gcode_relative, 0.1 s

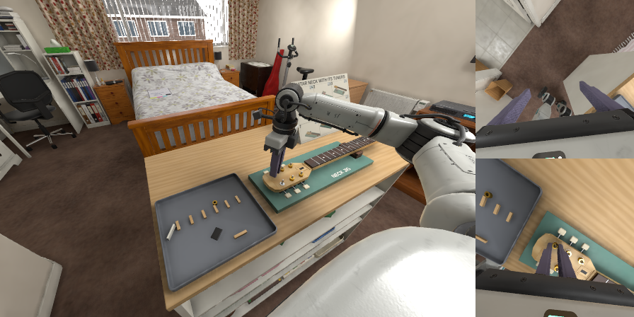R 434 -391 67, 0 0 -100, 33 -94 0, 15. L 439 322 202, 0 0 -100, 74 -68 0, 128. Base. Camera 142 -46 467, 66 -42 -62, -54 -84 0

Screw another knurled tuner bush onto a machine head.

T1 G91 G1 X0.1 Y1.5 Z0.0 A0.0 B0.0 C-12.6 S0.0
